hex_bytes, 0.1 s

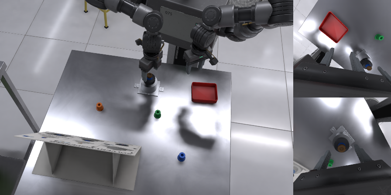R 43 1100 848, 0 100 0, 61 0 79, 75. L 234 1048 835, 0 100 0, -91 0 -42, 50. Camera 1218, 2 84 54, 100 -2 0

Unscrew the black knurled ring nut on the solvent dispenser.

8037F886D8008008005178008008008008008008B3
